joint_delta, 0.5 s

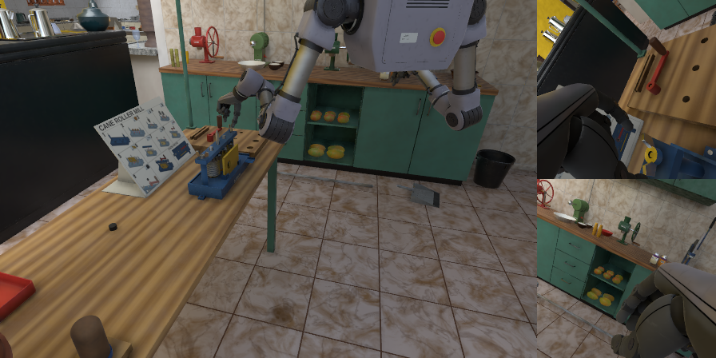R joints -8 18 135 0 -72 40, 458 -328 321, 37 15 -92, 87 -41 29, 14, tips 15 32 124, 22 61 125, 5 61 125, -11 40 66, -27 38 60. L joints -8 23 113 -10 -75 31, 423 457 197, -4 25 -97, -90 -44 -7, 34, tips 15 -13 124, 24 -80 125, 5 -43 74, -11 -40 66, -27 -38 59. Torso joints 562. Base. Camera -895 624 645, 85 -22 -48, -25 -97 1

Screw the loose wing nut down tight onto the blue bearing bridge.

R500501500500500501500t500500500i500500500r500500500l500500499 L427625527658570686501t500500500i500500500m500500499r500500500l500500500 B500500500
